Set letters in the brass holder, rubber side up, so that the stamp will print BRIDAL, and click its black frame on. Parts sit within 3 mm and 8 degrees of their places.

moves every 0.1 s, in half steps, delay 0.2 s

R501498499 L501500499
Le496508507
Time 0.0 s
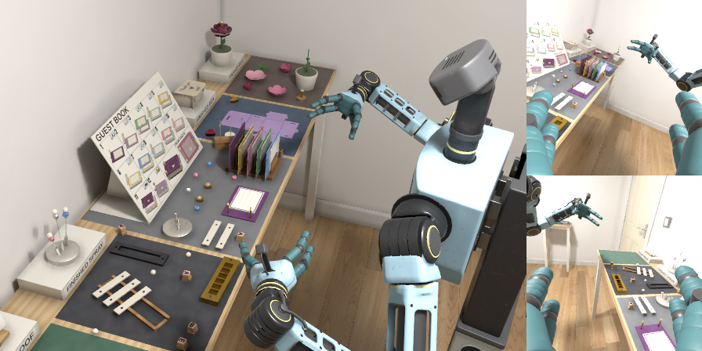C536 R560716611446507416416483552112t519434631i519566631m481566631r481434631e646737614 L515712475510515598595470495112t519566631i519434631m481434631r481566631e576741412

Le491520522
Rt500501500i500499500m500499500r500501500 Lt500499500i500501500m500501500r500499500e484530535
R502502504t500512500i500488500m500488500r500512500 L496502502499498499500t500488500i500512500m500512500r500488500
R498504511501502499500 L485504502496492499500t500488500i500512500m500512500r500488500e488516519
R492506523501506496500t500511499i500489499m500489499r500511499 L469510504493486496500t500489500i500511500m500511500r500489500
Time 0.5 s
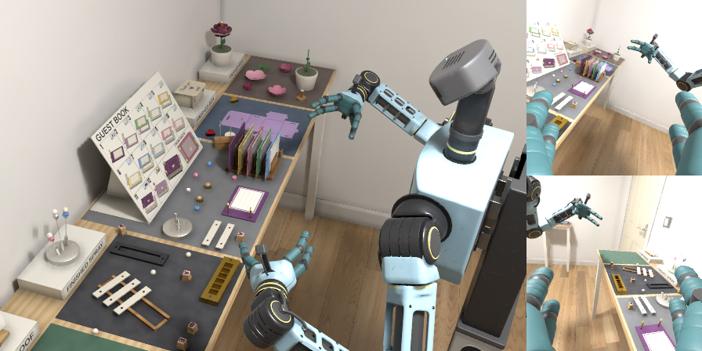C536 R559716611446507416416483552102t519441632i519560632m481560632r481440632e646737614 L515712476509516598595470496103t519559632i519440632m481440632r481560632e574745416

R487508532503510494500t500511499i500490499m500490499r500510499 L455516507491478495500t500489500i500511500m500511500r500489500
R483512542503512491500t500512500i500489500m500489500r500511500 L440524509486468492500t500489500i500511500m500511500r500489500
R481516550505516488500t500513500i500488500m500488500r500512500 L425528513480456489500t500489500i500511500m500511500r500489500
R477518560505520486500t500513500i500488500m500488500r500512500 L417530516475444485500t500489500i500511500m500511500r500489500
R473520570508526483500t500512500i500488500m500488500r500512500 L412532519472438483500t500489500i500511500m500511500r500489500
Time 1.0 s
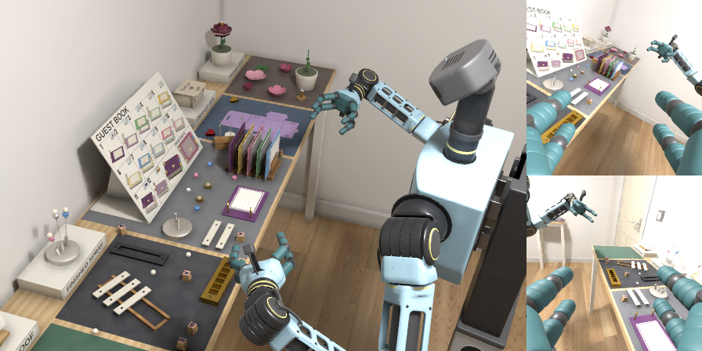C536 R556718618442511419419486557071t519458631i519545631m481545631r481455631e644735616 L504716477494523597593466514073t519543631i519455631m481455631r481545631e572744416

R470522576508530480500t500512500i500488500m500488500r500512500 L412534525470432483500t500489500i500511500m500511500r500489500
R468524579509534476500t500507500i500488500m500488500r500512500 L415534530468432481500t500488500i500512500m500512500r500488500
R466524581510536474500t500505500i500490500m500490500r500510500 L424536541467430483500t500495500i500511500m500511500r500489500
R468522582510536474500t500504500i500495500m500495500r500505500 L433534552468432484500t500495500i500505500m500505500r500495500
R466522583510536474500t500504499i500494499m500494499r500506499 L445534566470432486500t500498499i500502499m500502499r500498499
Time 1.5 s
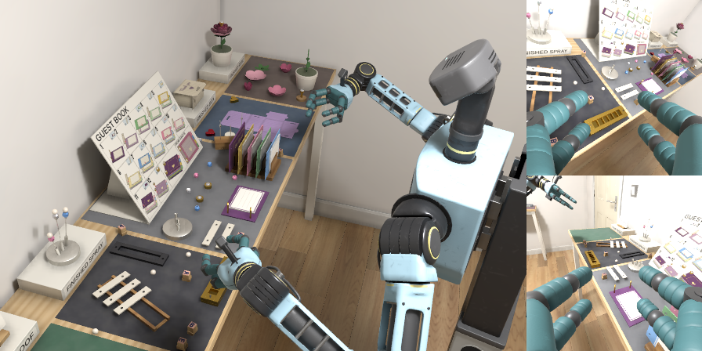C536 R549723634429524434430494572039t519473631i519528631m481528631r481472631e642730620 L485724483458547578570462560041t519527632i519471632m481471632r481529632e567737410

R465522582510538474500t500512497i500482495m500482495r500518495 L456532577471432484500t500491498i500510497m500510497r500490497e365406490
R468522576509536476500t500504499i500492498m500492498r500508498 L469530578473436485500t500498499i500503499m500503499r500497499e349394510
R473518565509530478500t500497501i500503501m500503501r500497501 L477526566475442488500t500495499i500509498m500509498r500491498e360426539
R477516555508526483500 L484524553478450491500t500503501i500498501m500498501r500502501e385482577
R478512550508524486500 L489522556478452491500
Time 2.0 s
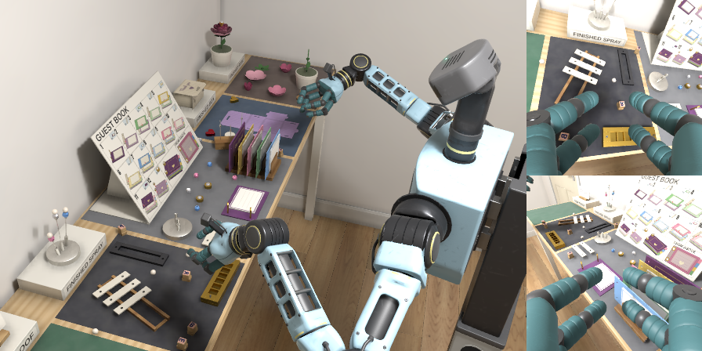C536 R541729652421543455450500587025t519478630i519519630m481519630r481481630e638724624 L475733498436567538527474592026t519521630i519479630m481479630r481521630e541720409

R477514555506524484500 L496524578477450487500e400550664
R475516559506524484500 L501526596474446487500e401528689
R474518560506522484500i500501500m500501500 L501526605474448487500e414498684
R477518555505518486500 L504522596475454488500e436476664
R479512546505516488500 L505520580481462491500e456468636
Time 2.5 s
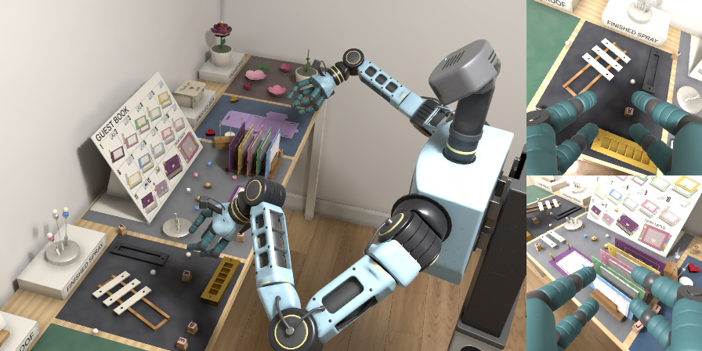C536 R536732663421552469464501593032t519476631i519524631m481524631r481476631e631720626 L473739512435576505493487599032t519524631i519476631m481476631r481524631e521726440

R483508536505512491500 L504516564484470494500e472468610
R487506529504510493500 L502514551488478495500e481468583
R490506523504508496500 L501510537493484496500e488474560
L501506520e494484533
Le498492514
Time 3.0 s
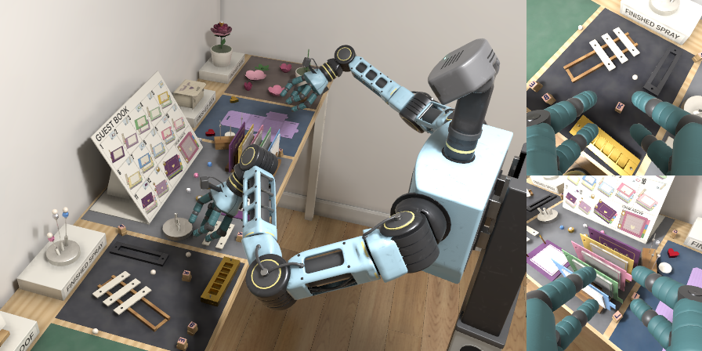C536 R533735672422558477472500596033t519476631i519524631m481524631r481476631e624716626 L473742526441579482470500596032t519524631i519476631m481476631r481524631e514719463

L500500500
hold
hold
hold
hold
R501496496 L501500496
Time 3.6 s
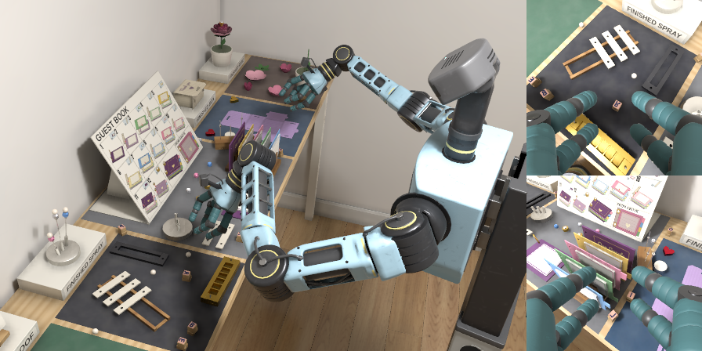C536 R532736673422559478473500596033t519476631i519524631m481524631r481476631e623716626 L473743528442579481469500595032t519524631i519476631m481476631r481524631e514718464

R501494493
hold
L501498496
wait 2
L496506496501512499500e497494483
L490516496501528496500e491482462
L483526495501550493500e489470435
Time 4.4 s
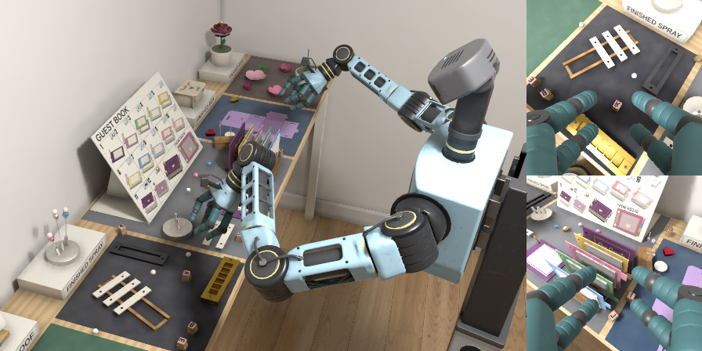C536 R532735673422559478473500596033t519476631i519524631m481524631r481476631e624716626 L473743527442579481469500595032t519524631i519476631m481476631r481524631e513718463

L480534495501566490500e493470420
L479538497501584487500
L477540498499596486500
L479538499498604485500
L479538499497606486500
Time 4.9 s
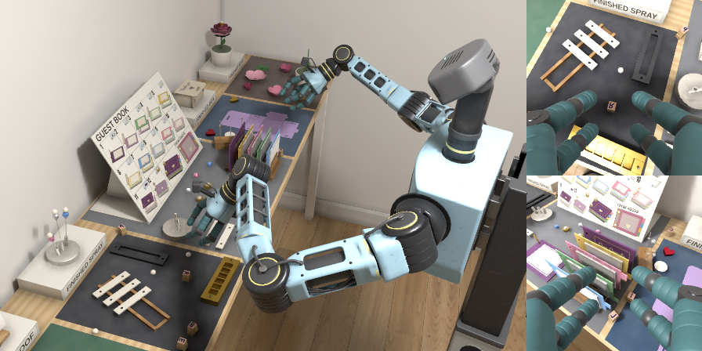C536 R532735673422559478473500596033t519476631i519524631m481524631r481476631e624716626 L469750528445583509518501598032t519524631i519476631m481476631r481524631e513713448

L480538501495606487500
L482536502494606489500
L485536502493608490500
L485536502491608492500
L487538502488604495500
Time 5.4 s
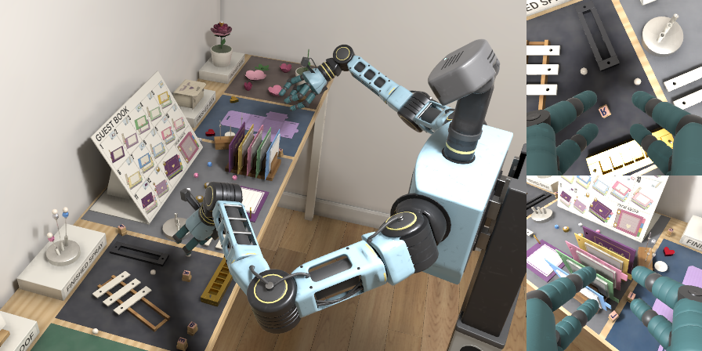C536 R532735673422559478473500596033t519476631i519524631m481524631r481476631e624716626 L465759529473589536581501559032t519524631i519476631m481476631r481524631e514712440

L489540500489598498500
L493540499490586499500
L494536497492574500500
L497534497493554502500
L500532497496536502500
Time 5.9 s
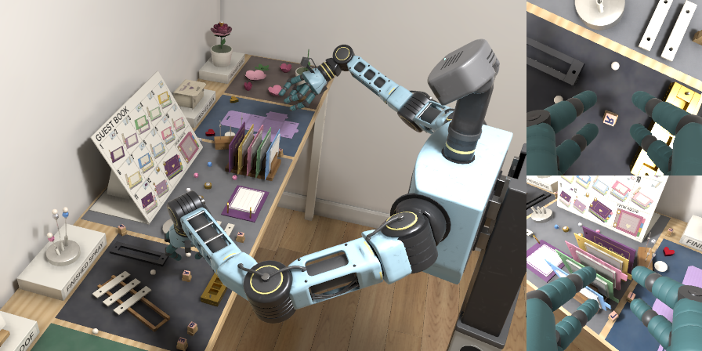C536 R532735673422559479473500596033t519476631i519524631m481524631r481476631e624716626 L463767530502593538600500496032t519524631i519476631m481476631r481524631e512713450

L503524497
L503514497
hold
hold
hold
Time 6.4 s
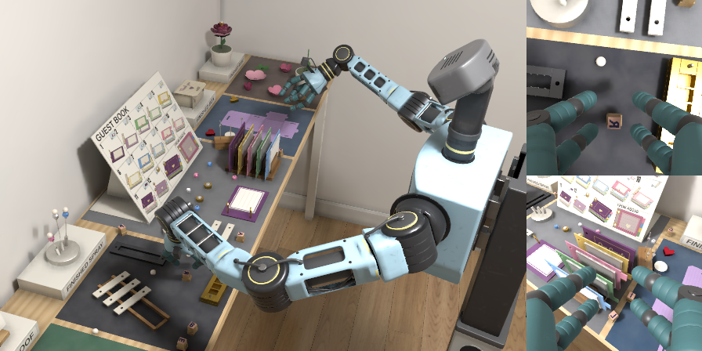C536 R532735673422559478473500596033t519476631i519524631m481524631r481476631e624716626 L463772529507593535598500480032t519524631i519476631m481476631r481524631e512714454

L503510500500502500500
L503522500
L503532500
L503532500
L503528500
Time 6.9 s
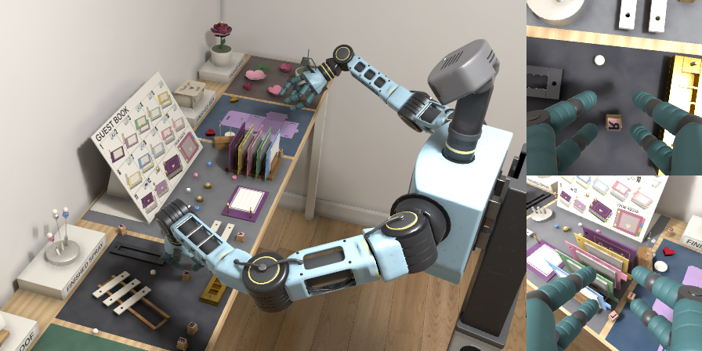C536 R532735673422559478473500596033t519476631i519524631m481524631r481476631e624716626 L463775530508593535598500479032t519524631i519476631m481476631r481524631e512715455

L503522497
L503514497
hold
hold
hold
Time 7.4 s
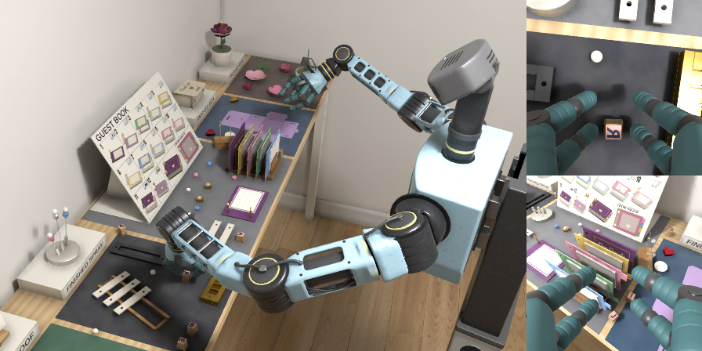C536 R532735673422559478473500596033t519476631i519524631m481524631r481476631e624716626 L464779530508593535598500479032t519524631i519476631m481476631r481524631e513717456

hold
hold
hold
L501496499
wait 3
Lt500495500i500505500m500505500r500495500
hold
Lt500495500
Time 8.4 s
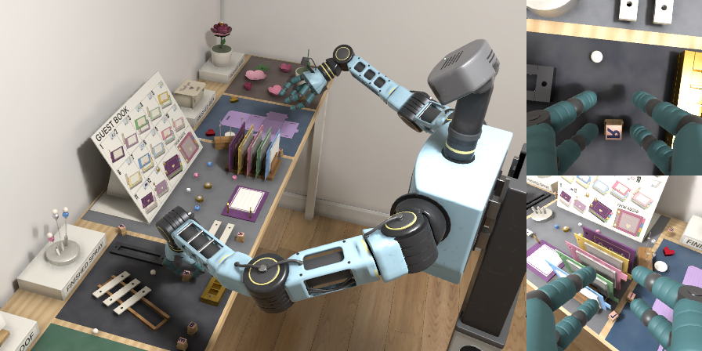C536 R532735673422559478473500596033t519476631i519524631m481524631r481476631e624716626 L464779530508593535598500479031t519523631i519477631m481477631r481523631e513717456

Lt500495500i500505500m500505500r500495500
Lt500495500i500505500m500505500r500495500
Lt500495500
Lt500495500i500505500m500505500r500495500
Lt500495500i500505500m500505500r500495500
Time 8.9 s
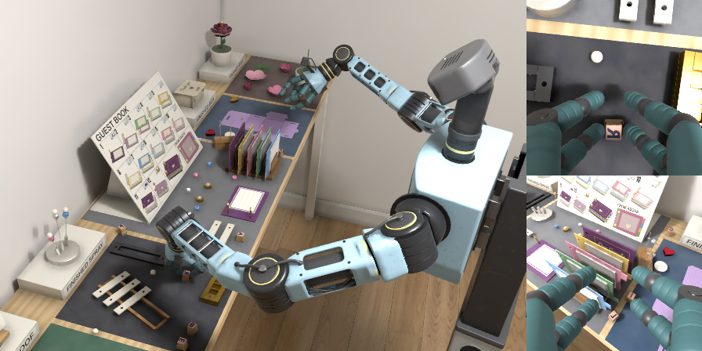C536 R532735673422559478473500596033t519476631i519524631m481524631r481476631e624716626 L464779530508593535598500479015t519515631i519484631m481484631r481516631e513717456

Lt500495500i500505500m500499500r500501500
Lt500495500i500505500m500499500r500501500
Lt500495500i500505500
Lt500495500i500505500
Lt500497500i500505500
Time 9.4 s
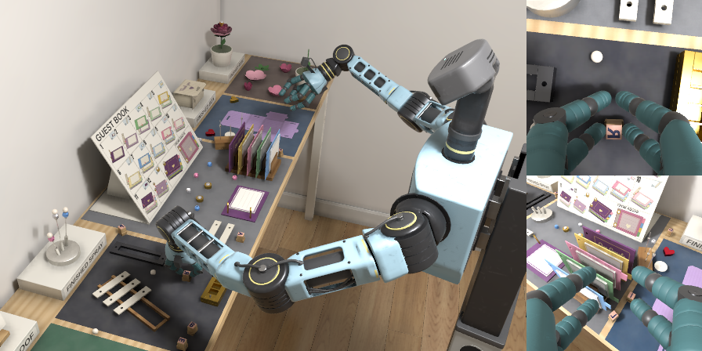C536 R532735673422559478473500596033t519476631i519524631m481524631r481476631e624716626 L464779530508593535598500479000t519507631i519491631m481484632r481516631e513717456

Lt500498499i500503499m500505499r500495499
L503496497t500497498i500504498m500507498r500494498
L503484497500498500500i500504497m500506498r500494498
L501468499500492500500t500496499i500505498m500507498r500493498
L501460499501472501500t500496499i500505498
L501460499501450501500
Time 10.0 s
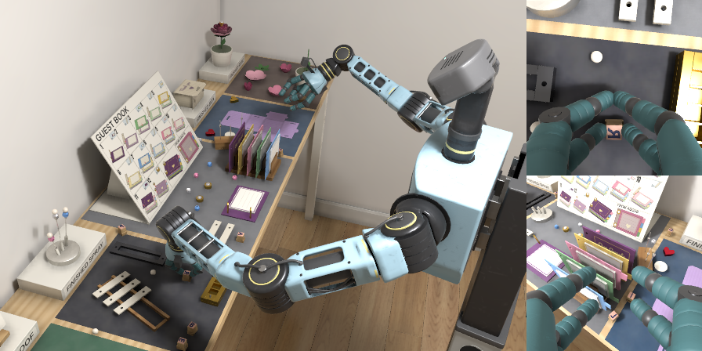C536 R532735673422559478473500596033t519476631i519524631m481524631r481476631e624716626 L464777530507593535598500480000t519505631i519492631m481485631r481515631e513716455

L504464498503426503500
L508466500503412503500
L513472498504404504500
L517476499504400504500t500497498i500505498
L520482499504400504500t500498498
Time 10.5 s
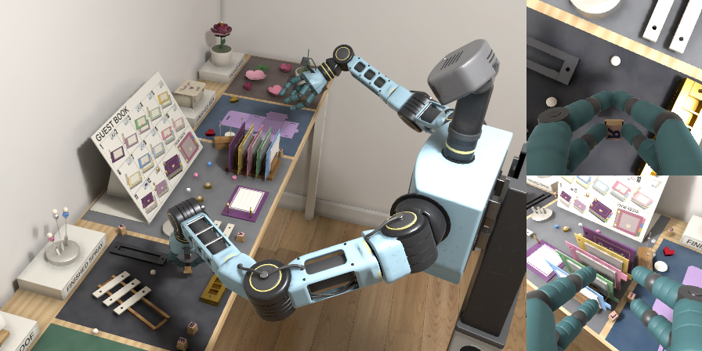C536 R532735673422559478473500596033t519476631i519524631m481524631r481476631e624716626 L464770530487593535595502530000t519505631i519492631m481485631r481515631e513714446

L521484498502398504500
L523488496502398504500
L525490496500398506500i500504498
L525494496500398506500
L527496495500398506500
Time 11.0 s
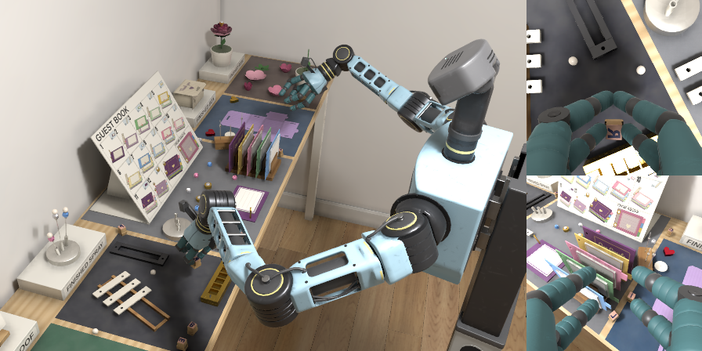C536 R532735673422559478473500596033t519476631i519524631m481524631r481476631e624716626 L467767529466592520558504582000t519505630i519493631m481485631r481515631e513714447

L528496496499398504500
L530498495497398503500
L531498496496398504500e502506581
L534498496494398503500e497484582
L537498496494398503500t500498499e495468579
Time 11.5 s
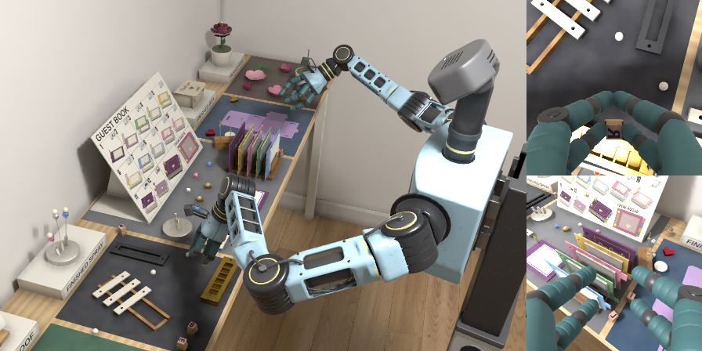C536 R532735673422559479473500596033t519476631i519524631m481524631r481476631e624716626 L472766528459591491489505599000t519505630i519493631m481485631r481515631e513717460

L538498497496400502500e494460577
L538498497496404502500e499460572
L538498497496408502500e501460564
L535500497494420500500e505466554
L532502497497432500500i500503498e503470544
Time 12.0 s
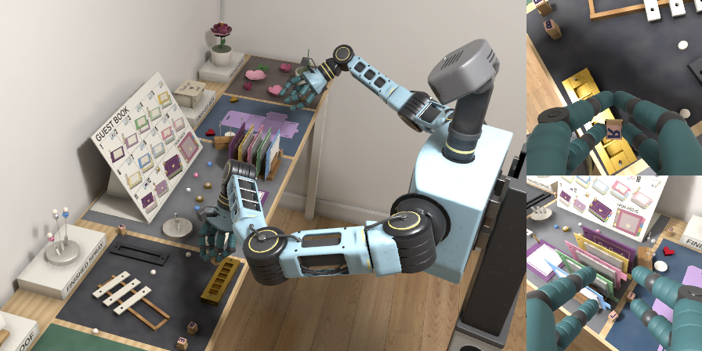C536 R532735673422559479473500596033t519476631i519524631m481524631r481476631e624716626 L480766527474589462426507567000t519506630i519493631m481485631r481515631e512710475

L525510499499452499500e504482534
L517516499500468500500e505492521
L508514497i500503499e503498514
hold
L503502497
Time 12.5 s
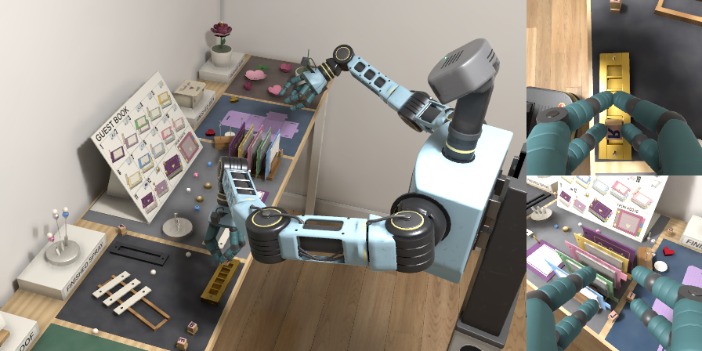C536 R532735673422559478473500596033t519476631i519524631m481524631r481476631e624716626 L486769527492588453406508532000t519505630i519492630m481485631r481515631e513707480

hold
hold
hold
L500508497496504499500
L500516497493506499500
L501522499
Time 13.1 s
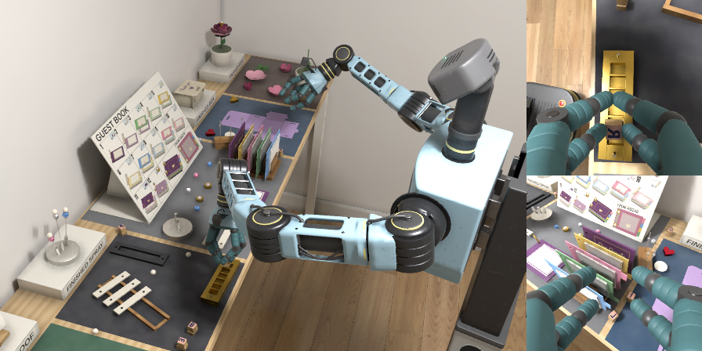C536 R532735673422559478473500596033t519476631i519524631m481524631r481476631e624716626 L486770527492588452406509532000t519505630i519492630m481485631r481515631e513707481

L501522499497504500500
L501520499
L500516497
L501510499i500504499
L503504503
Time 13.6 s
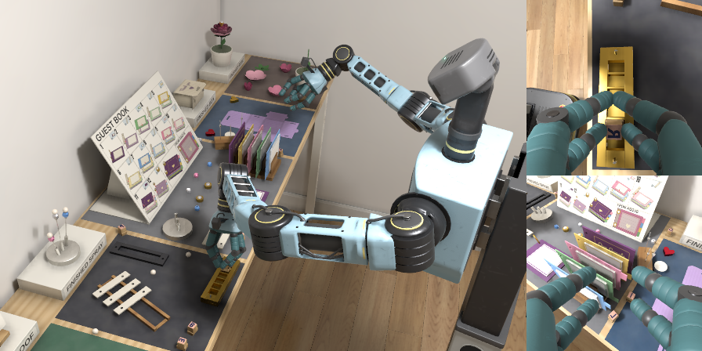C536 R532735673422559478473500596033t519476631i519524631m481524631r481476631e624716626 L486774527491587451406510534000t519505630i519492630m481485631r481515631e514708483

L500500503
L499500501
L499502499503500500500
L500504494507500501500
L503506491513500504500
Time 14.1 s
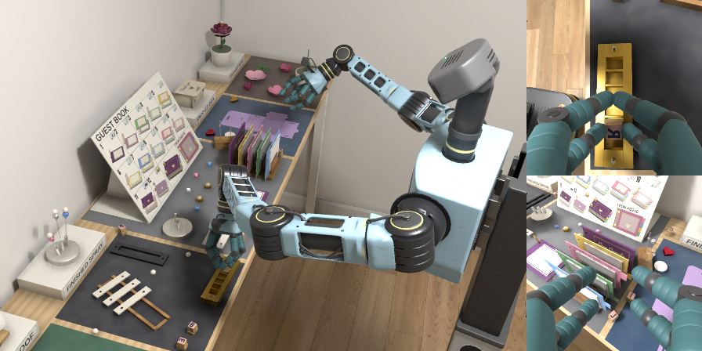C536 R532735673422559478473500596033t519476631i519524631m481524631r481476631e624716626 L486775528491587451407510534000t519505630i519492631m481485631r481515631e515709484

L504508487519500506500
L504510487519500506500
L504512487517500505500
hold
hold
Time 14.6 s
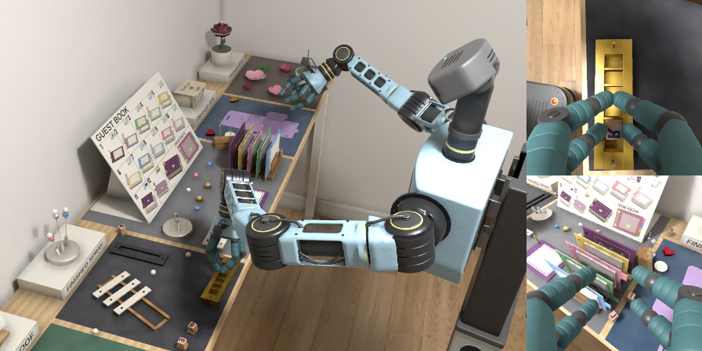C536 R532735673422559478473500596033t519476631i519524631m481524631r481476631e624716626 L486777527488591461406503535000t519505630i519492631m481485631r481515631e512709476

L503502497503500500500
hold
L501500496i500503498
R501498496
hold
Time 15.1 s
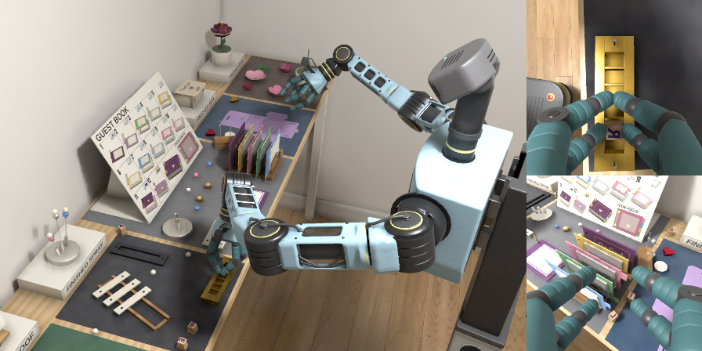C536 R532735673422559478473500596033t519476631i519524631m481524631r481476631e624716626 L486777527487592463406501535000t519505630i519492631m481485631r481515631e512710474

hold
Lt500500499i500502499m500505498r500495498
Lt500507501i500495501m500500499r500500499
Lt500515501i500487501m500495500r500505500
Lt500516501i500485501m500493500r500506500
Li500489500r500506500
Lt500504500i500495500
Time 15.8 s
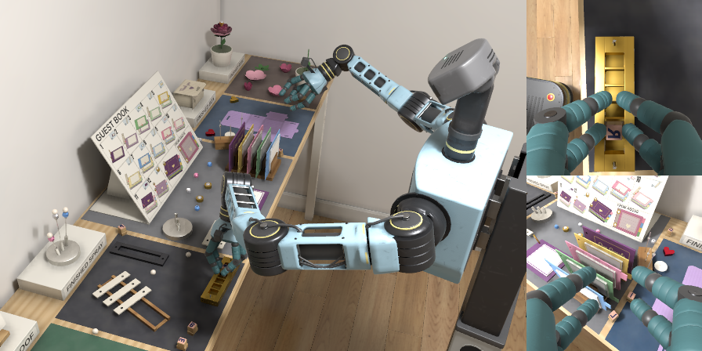C536 R532735673422559478473500596033t519476631i519524631m481524631r481476631e624716626 L486777526488592463406501535020t519518631i519483631m481482631r481518631e512710474

Lm500499500r500502500
hold
L500490497
L500474497500502500500t500499500i500501500
L495458487499514501500
